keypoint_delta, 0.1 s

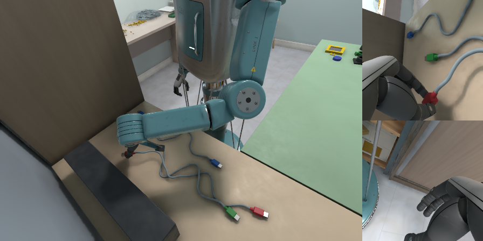R -54 729 1005, 26 96 13, -86 29 -43, 43, tips 15 18 124, 21 76 125, 4 76 125. L -236 505 367, -41 90 -16, 17 -10 -98, 3, tips 15 -34 124, 16 -60 125, 6 -44 65. Base. Camera 1339, -7 70 71, 99 10 0

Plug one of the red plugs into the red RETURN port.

R500500500504499502496501498t500500500i500500500m500500500 L488498509508501494504499484t502484494i502516494m500499499 B500500500
